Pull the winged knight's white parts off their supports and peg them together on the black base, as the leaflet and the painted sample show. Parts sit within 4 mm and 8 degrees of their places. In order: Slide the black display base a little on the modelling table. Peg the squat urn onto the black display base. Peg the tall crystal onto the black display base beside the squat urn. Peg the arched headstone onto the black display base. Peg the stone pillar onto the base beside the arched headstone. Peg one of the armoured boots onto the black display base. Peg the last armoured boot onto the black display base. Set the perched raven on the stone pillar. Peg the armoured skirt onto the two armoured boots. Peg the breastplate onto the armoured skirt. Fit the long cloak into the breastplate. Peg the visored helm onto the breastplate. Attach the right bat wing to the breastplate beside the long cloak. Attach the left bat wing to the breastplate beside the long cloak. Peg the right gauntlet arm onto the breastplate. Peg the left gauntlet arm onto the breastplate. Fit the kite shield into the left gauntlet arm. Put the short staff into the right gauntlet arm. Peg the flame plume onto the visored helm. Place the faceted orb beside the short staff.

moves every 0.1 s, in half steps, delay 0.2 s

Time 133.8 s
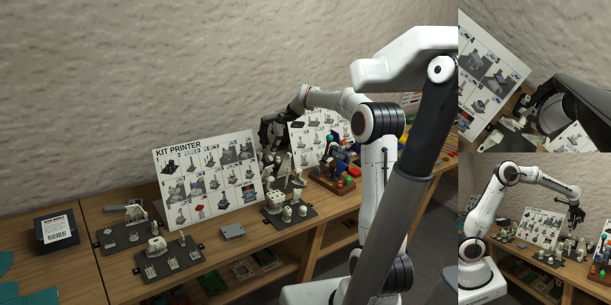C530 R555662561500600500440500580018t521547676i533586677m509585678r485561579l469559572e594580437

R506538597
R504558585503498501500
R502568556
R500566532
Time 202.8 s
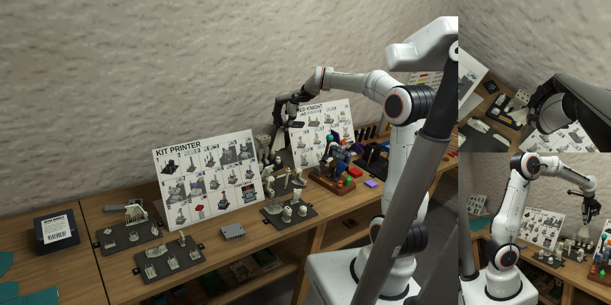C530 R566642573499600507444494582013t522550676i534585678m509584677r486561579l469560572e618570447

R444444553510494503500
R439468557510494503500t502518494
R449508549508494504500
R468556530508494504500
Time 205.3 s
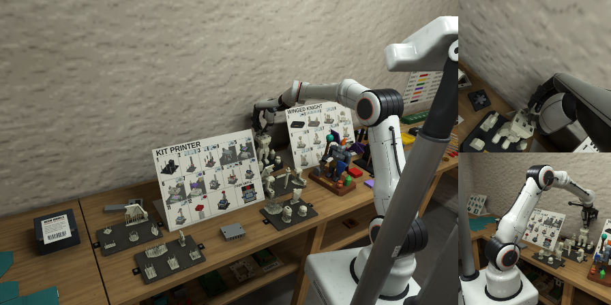C530 R548662590496599517437484576013t522551676i534585677m508584677r486561579l469560572e610578463

hold
R501502497
hold
R501500497
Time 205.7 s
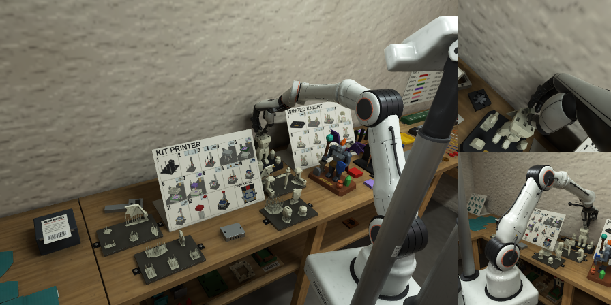C530 R548663590496599517437484576013t522551676i534585677m508584677r486561579l469560572e610579463

R502500499
Ri498488496
hold
hold
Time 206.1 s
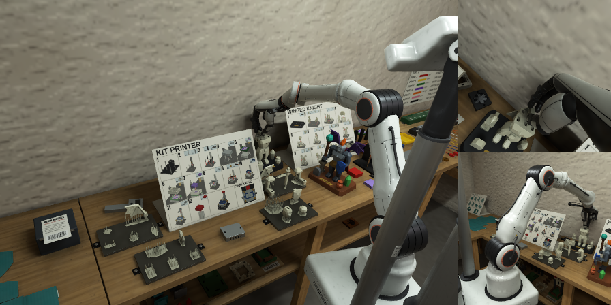C530 R548663590496599517437484576013t522551676i534585677m508584677r486561579l469560572e610579463

R501500497
R501504497
R502506499
R502508499
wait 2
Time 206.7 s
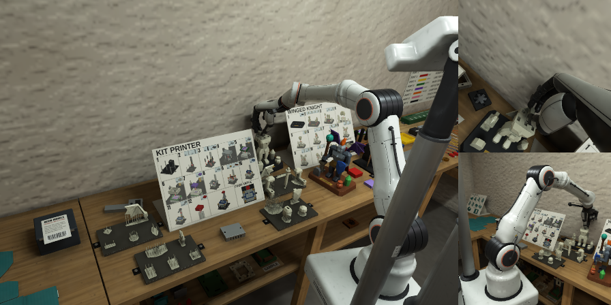C530 R548663590496598517437484576012t522551675i534585677m508584677r486561579l469560572e610579463

R501502497t501509497i499494498m500496498
R501498497t500499500i500499500m500499500
R502496499i500501500m500501500
Rt500499500i500502500m500502500
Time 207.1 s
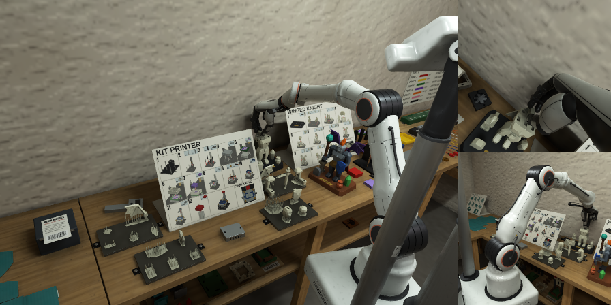C530 R548663590496599516437485576014t521550676i534585678m508584677r486561579l469560572e610579463

Rt500499500i500502500m500503500
R501498497t500498500i500503500m500503500
Rt500496500i500503500m500503500
Ri500502500
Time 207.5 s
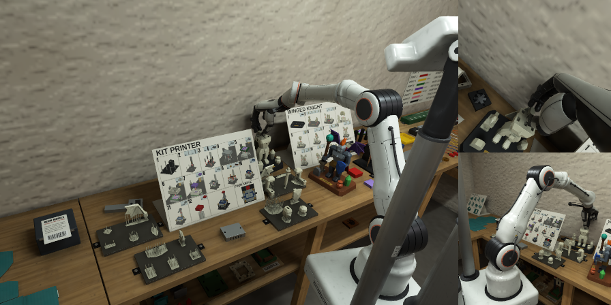C530 R548663590496599517437484576020t521548676i534589678m508588678r486561579l469560572e610579463

Rt500497500
Ri500499500
R502496499
R502488499
R502480499m500501500r500499502l500499502
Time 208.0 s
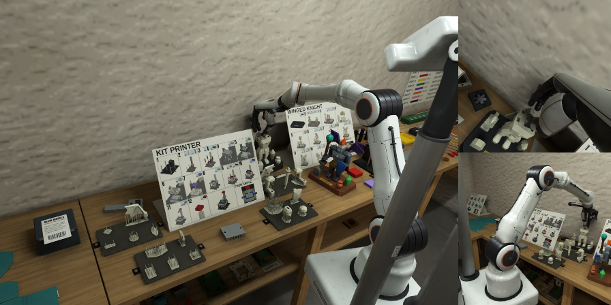C530 R548663590496599517437484576023t521545675i534590678m508589678r486561579l469560572e610579463

R503474497t500499501i500501500l501496504
R502474499t500498501i500502500m500501500r501497509l500498506
R498478505r500498506l502497505
R491488510r500496506l501499507
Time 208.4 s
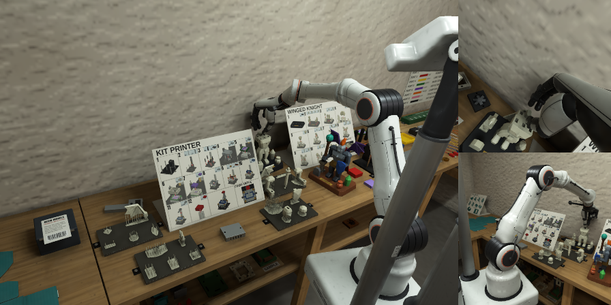C530 R548658590496598517437484576026t521543676i534590678m508590678r486559583l469557576e611578462

R487494513t500499500m501501500r500498505l501499506
R486496515l500501504
R490502514l501500502
R491508511r500501502
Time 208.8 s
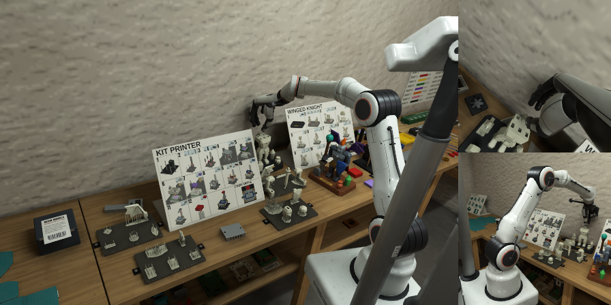C530 R545657593496599516437485576028t521542676i534591678m509591678r486556591l469556583e609580465

R496514506
R500516500r499501502
R501508497
R503502497
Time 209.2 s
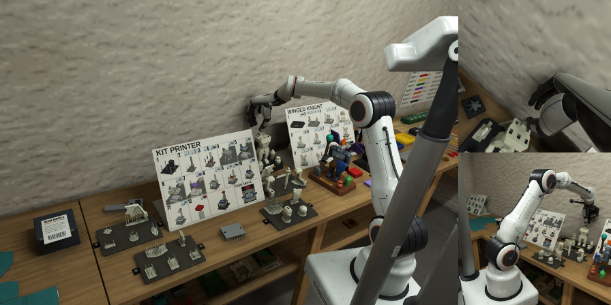C530 R544660595496599516437485576028t521542676i534591678m509591678r486557593l470555584e608582467

hold
Rt501498501
R502500499
R502490499t501497501
R501480497
